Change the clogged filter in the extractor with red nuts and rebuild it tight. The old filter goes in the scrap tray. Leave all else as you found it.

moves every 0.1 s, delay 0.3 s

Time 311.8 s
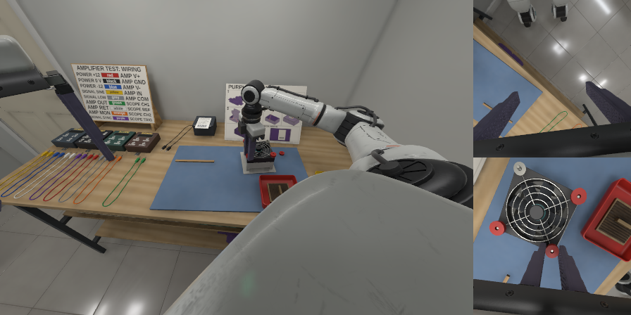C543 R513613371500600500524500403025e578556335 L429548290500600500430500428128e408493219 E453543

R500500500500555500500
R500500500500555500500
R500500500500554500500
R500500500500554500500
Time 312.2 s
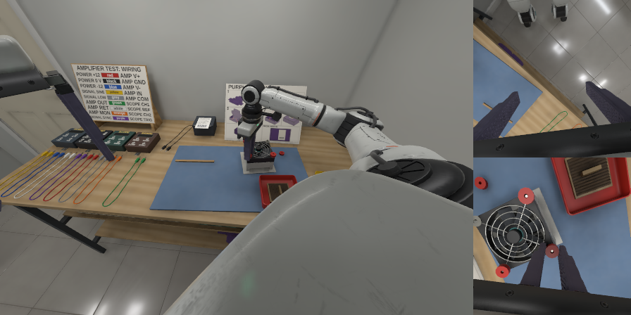C543 R513613371500600500444500417025e578556334 L429548290500600500430500428128e408493219 E453543

R500500500500555500500
R500500500500556500500
R500500500500556500500
R500500500500556500500e499502500
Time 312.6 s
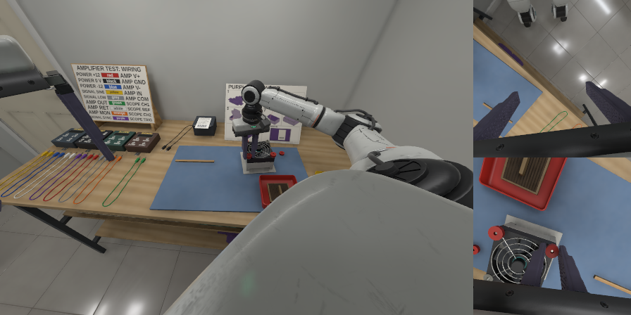C543 R513613371500600500401500485025e577558334 L429548290500600500430500428128e408493219 E453543

R500500500500555500500
R500500500500546500500
R500500500500534500500
R500500500500520500500
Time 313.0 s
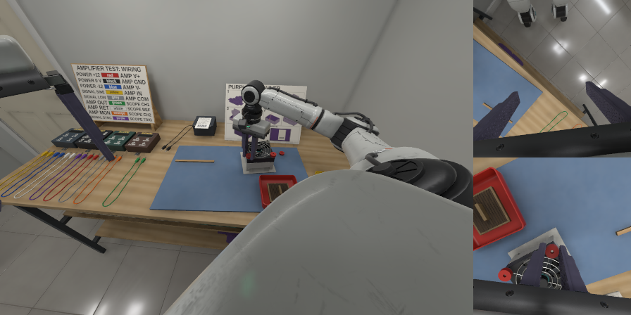C543 R513613371500600500429500571024e577560334 L429548290500600500430500428128e408493219 E453543

hold
hold
R500500500500513500500
R500500500500524500500
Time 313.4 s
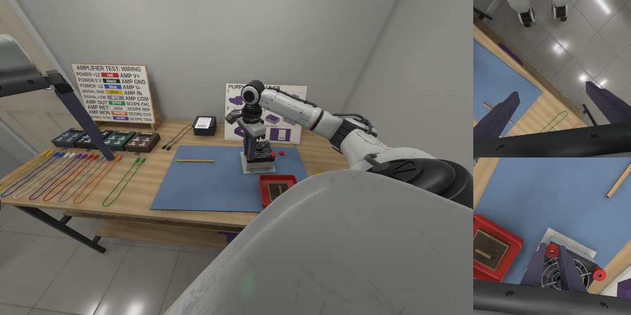C543 R513613371500600500462500593024e576561334 L429548290500600500430500428128e408493219 E453543

R500500500500527500500
R501500500500525500500
R501500500500516500500
hold
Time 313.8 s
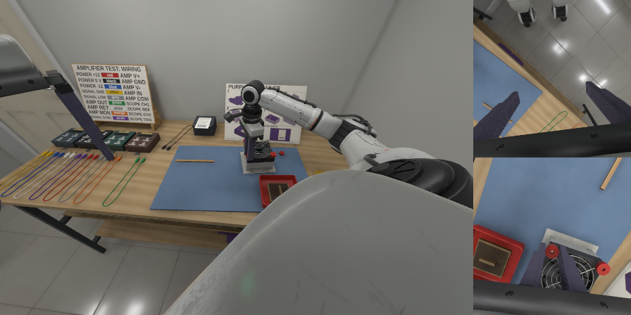C543 R513613371500600500479500598025e576562334 L429548290500600500430500428128e408493219 E453543

hold
R500500500500501500520
hold
hold
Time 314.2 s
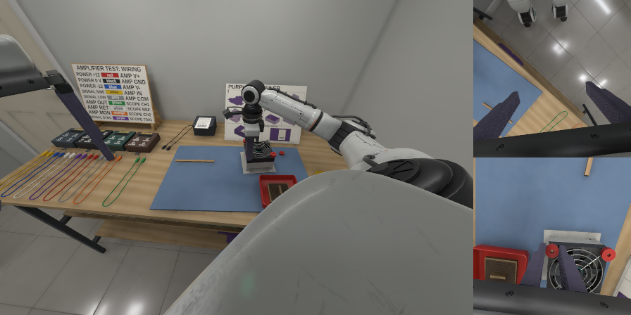C543 R513613371500600500502500600025e576562333 L429548290500600500430500428128e408493219 E453543

hold
hold
hold
R500499500500498500500
R500494500500486500500
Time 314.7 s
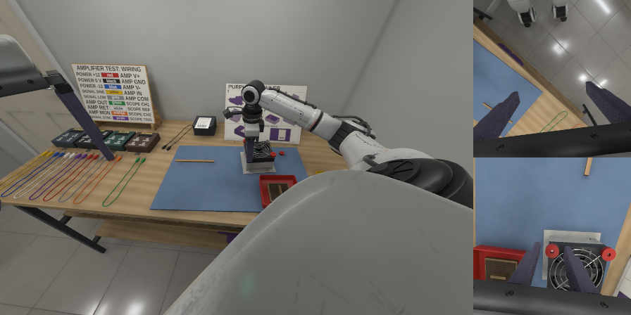C543 R513613371500600500503500600045e576562333 L429548290500600500430500428128e408493219 E453543

R501488501500474500500
R509482506500470500500
R519481511500469500500
R529487518500468500500
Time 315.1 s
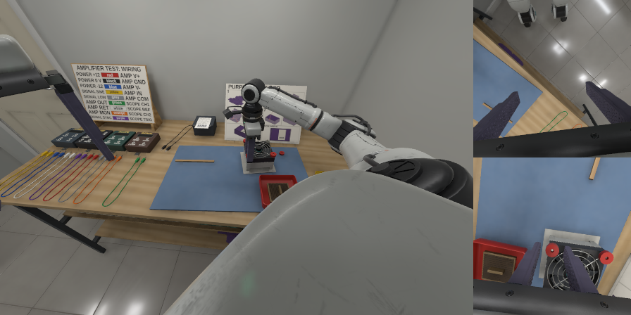C543 R513611371500600500488500599045e576562333 L429548290500600500430500428128e408493219 E453543

R537496523500468500500
R541500526500469500500
R541500526500469500500
R541500525500468499500
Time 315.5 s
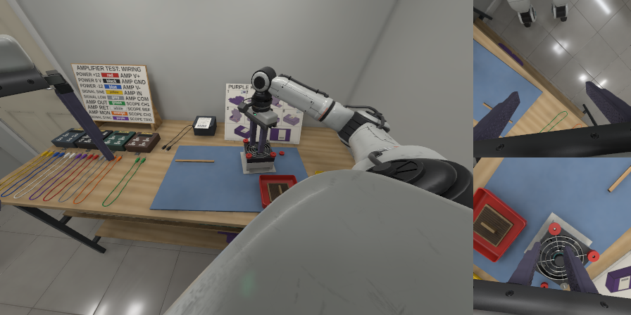C543 R523605377500600500444500583045e580556333 L429548290500600500430500428128e408493219 E453543

R541500525500468499500
R541502525500468500500
R539507524501468500500
R530520519501468499500
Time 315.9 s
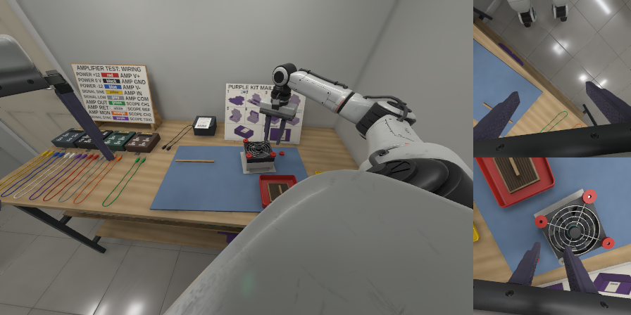C543 R542605388500600500412500547045e587548330 L429548290500600500430500428128e408493219 E453543

R519533513501468499500
R509539507500468499500
R503537502500468499500
R500531500501468500500
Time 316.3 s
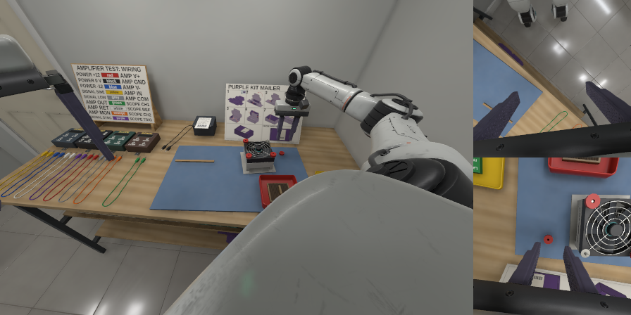C543 R557611397500600500400500501045e589547330 L429548290500600500430500428128e408493219 E453543

R500525500501471500500
R500514500501482500500
hold
R500500500500499500500
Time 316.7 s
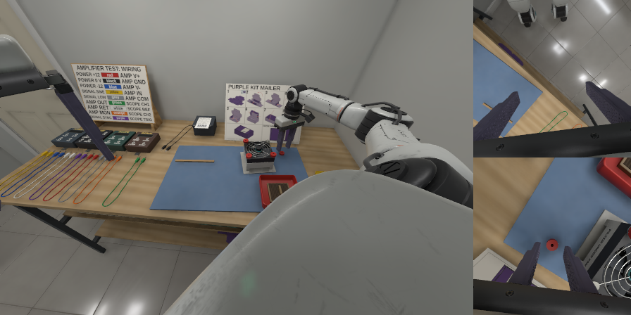C543 R558627398500600500413500450045e588552330 L429548290500600500430500428128e408493219 E453543

hold
R499500500
R499500500
R500505500
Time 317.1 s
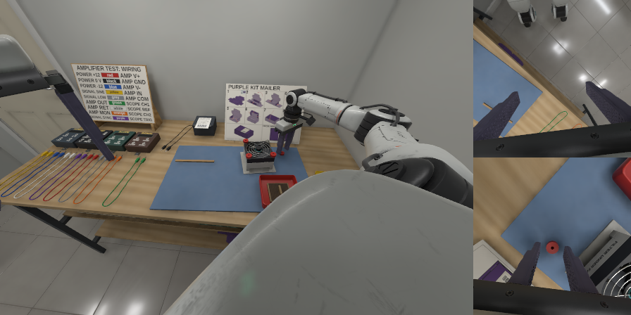C543 R558628398500600500416500445045e588552330 L429548290500600500430500428128e408493219 E453543

R500511500e499501500
R500512500
R500509500
hold
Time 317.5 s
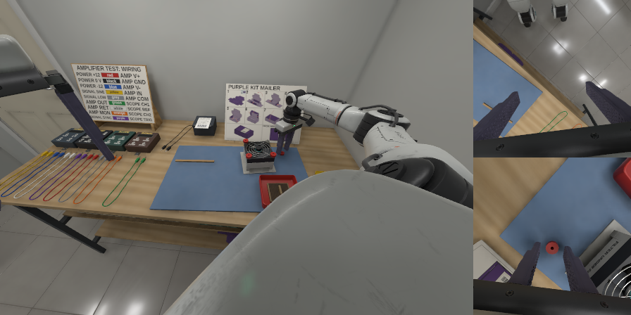C543 R558630398500600500416500445045e587553330 L429548290500600500430500428128e408493219 E453543

hold
hold
R500500500500500500460
R500500500500500500460
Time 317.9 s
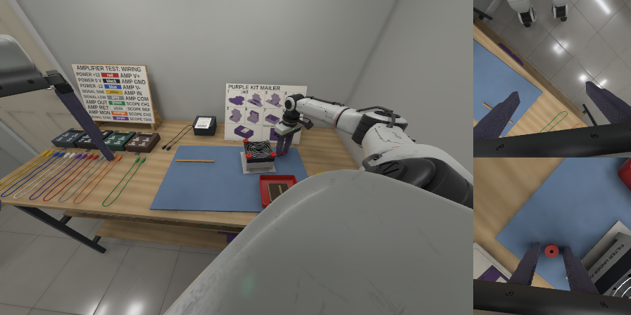C543 R558633398500600500416500445045e587554330 L429548290500600500430500428128e408493219 E453543

R500500500500500500460
hold
R500500500500500500472
hold
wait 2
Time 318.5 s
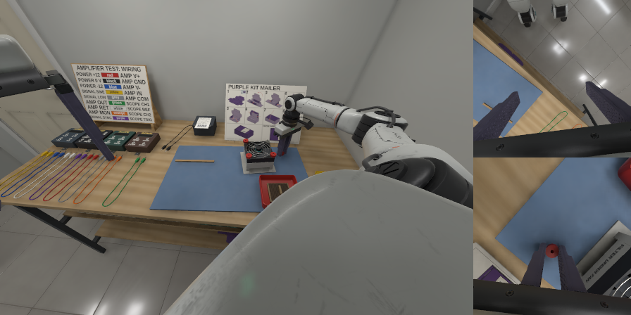C543 R558633398500600500416500445023e587554330 L429548290500600500430500428128e408493219 E453543

R500493500500479500500
R500484500500457500500
R500476500500450500500
R500471500500450500500
R500467500500450500500
R498464500500450500500
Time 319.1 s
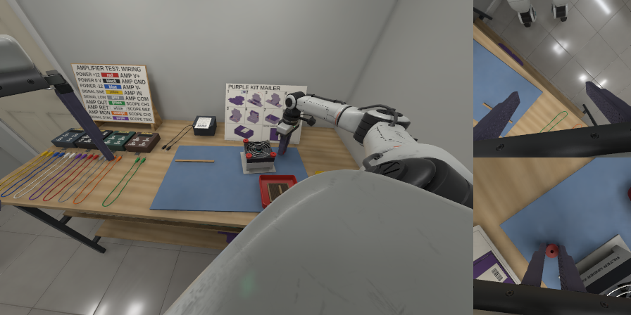C543 R558630398500600500438500422023e587552330 L429548290500600500430500428128e408493219 E453543

R492462501500450500500
R484464501500450500500
R473476500500450499500
R465489501500450499500
